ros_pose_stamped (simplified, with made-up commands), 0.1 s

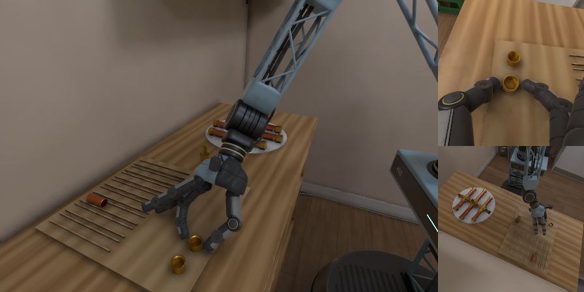R 641 296 35, 18 72 -67, 98 -17 9, 37, tips 0 -31 176, 30 122 159, 0 29 178, -30 125 157. Base. Camera 498 631 437, 25 -85 -47, -96 -29 1
pose: {position: {x: 0.6415, y: 0.2960, z: 0.0346}, orientation: {x: -0.685, y: -0.603, z: -0.337, w: 0.231}}
gripper: {position: 0.0371}
thumb: {thumb_x: 0.0000, thumb_y: -0.0314, thumb_z: 0.1756}
index: {index_x: 0.0303, index_y: 0.1220, index_z: 0.1594}
middle: {middle_x: 0.0000, middle_y: 0.0290, middle_z: 0.1777}
ring: {ring_x: -0.0303, ring_y: 0.1246, ring_z: 0.1571}
base: {forward: 0.0000, left: 0.0000, turn_left: 0.000}

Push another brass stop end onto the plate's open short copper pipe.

pose: {position: {x: 0.6417, y: 0.2965, z: 0.0324}, orientation: {x: -0.685, y: -0.603, z: -0.337, w: 0.230}}
gripper: {position: 0.0293}
thumb: {thumb_x: 0.0000, thumb_y: -0.0276, thumb_z: 0.1756}
index: {index_x: 0.0303, index_y: 0.1244, index_z: 0.1571}
middle: {middle_x: 0.0000, middle_y: 0.0253, middle_z: 0.1777}
ring: {ring_x: -0.0303, ring_y: 0.1250, ring_z: 0.1568}
